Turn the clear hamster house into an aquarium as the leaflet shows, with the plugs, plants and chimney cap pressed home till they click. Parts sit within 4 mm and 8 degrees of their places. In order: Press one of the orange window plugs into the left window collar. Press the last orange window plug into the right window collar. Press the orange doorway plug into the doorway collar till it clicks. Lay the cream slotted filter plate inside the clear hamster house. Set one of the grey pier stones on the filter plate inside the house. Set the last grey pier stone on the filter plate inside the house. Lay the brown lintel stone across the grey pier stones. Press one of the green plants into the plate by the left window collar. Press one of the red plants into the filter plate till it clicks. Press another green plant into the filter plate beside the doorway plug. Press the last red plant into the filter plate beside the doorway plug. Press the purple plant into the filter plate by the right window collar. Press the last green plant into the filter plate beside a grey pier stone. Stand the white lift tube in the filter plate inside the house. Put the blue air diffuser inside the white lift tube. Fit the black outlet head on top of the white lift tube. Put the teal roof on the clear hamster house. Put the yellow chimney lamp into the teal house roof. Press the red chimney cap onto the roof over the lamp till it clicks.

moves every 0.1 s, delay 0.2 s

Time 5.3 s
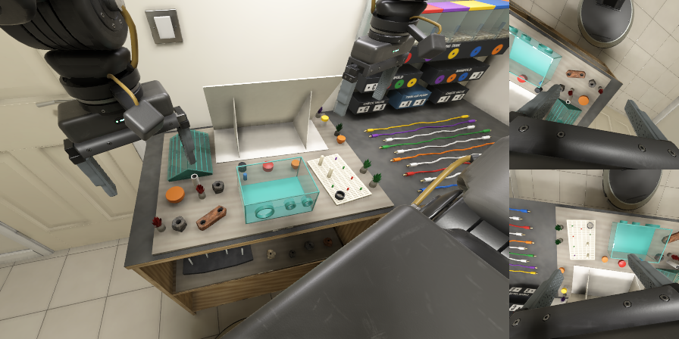C548 R554558353500600500415500447110e601480311 L458559304500600500415500447110e429465246 E468548

hold
R500497500 L500497500
R500491500e500491500 L500491500e500491500
R500482500e500482500 L500483500e500482500
R500475499e500476500 L500475499e500476499
R500471499e499474498 L500471499e500475497
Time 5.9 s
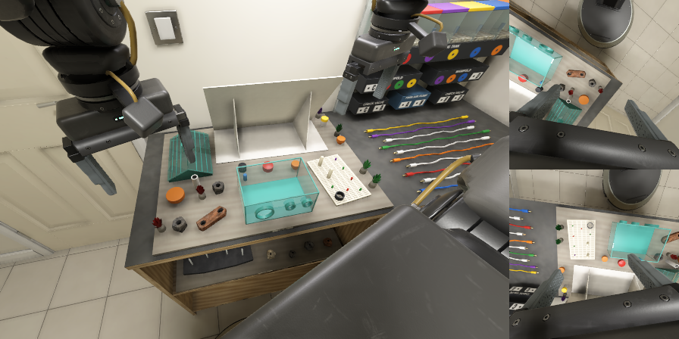C548 R554557353500600500415500447110e601480311 L458558304500600500415500447110e429466246 E468548

R500473499e499475498 L500472499e500476498
R500477500e500477500 L500477500e500477500
R500478500e500478501 L500479500e500478501
R500480500e500479501 L500480500e500478501
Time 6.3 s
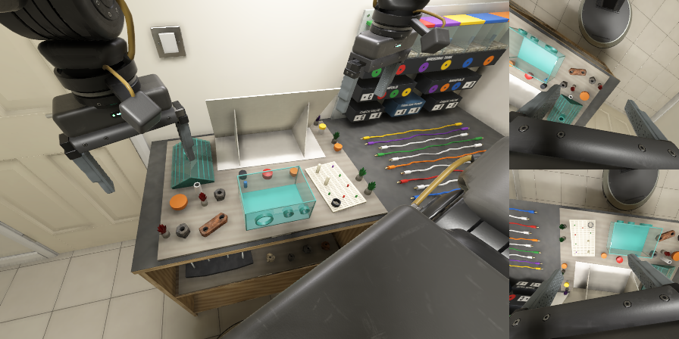C548 R554556353500600500415500447110e601480311 L458557304500600500415500447110e429465246 E468548

R500486500e502482503 L500486500e499481503
hold
hold
hold
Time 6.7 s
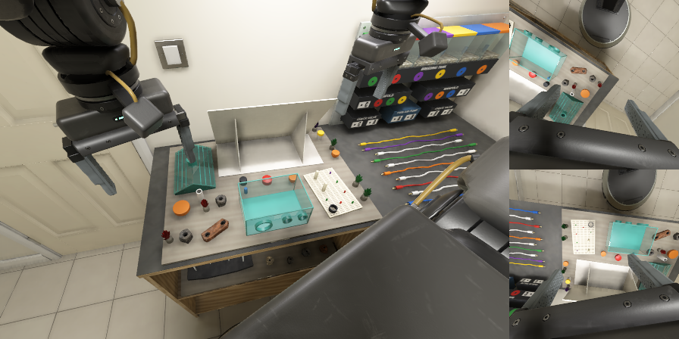C548 R554558353500600500415500447110e602480311 L458559304500600500415500447110e429465247 E468548

hold
hold
R509508498500496505500
R519520496500491510500e538528491
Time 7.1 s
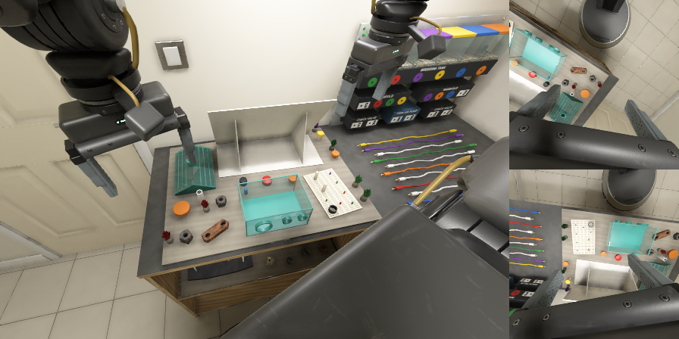C548 R554558353500600500415500447110e601480311 L458559304500600500415500447110e429465246 E468548

R527535494500484517500e555547486 L501499500
R526545492500479520500
R511554489501473523500
R490558487503468523500
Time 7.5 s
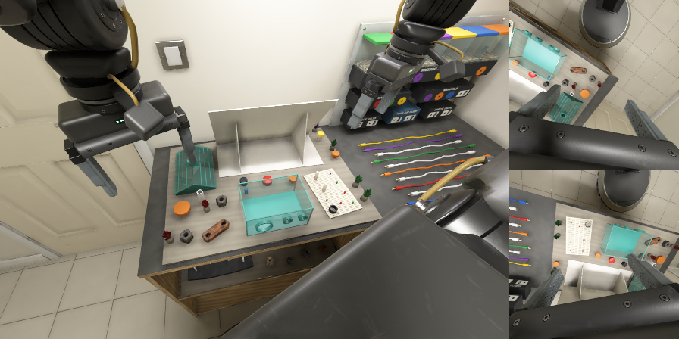C548 R563570351480598498428484432110e621497307 L458559304500600500415500447110e429465246 E468548

R469554486505464521500
R456547485507463519500
R448538484509462517500
R445531482511460516500
